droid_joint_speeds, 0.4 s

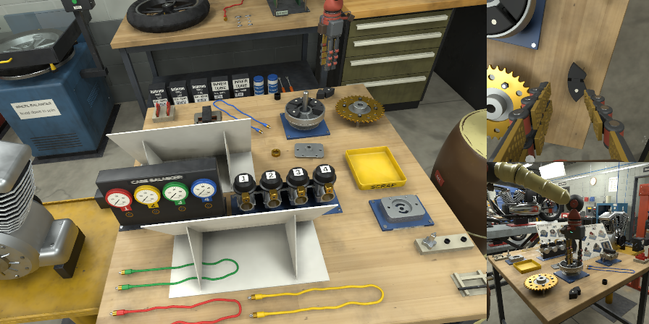R joints 37 26 21 69 1 63 -61, 577 -410 177, 0 1 -100, 39 -92 -1, 44. Torso joints 255. Base. Camera 806 825 810, 9 -72 -69, -100 -5 -8

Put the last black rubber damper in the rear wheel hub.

[0.06, 0.16, 0.10, -0.01, 0.00, -0.24, 0.19, 0.67, 0.000, 0.000, 0.000, 0.000]
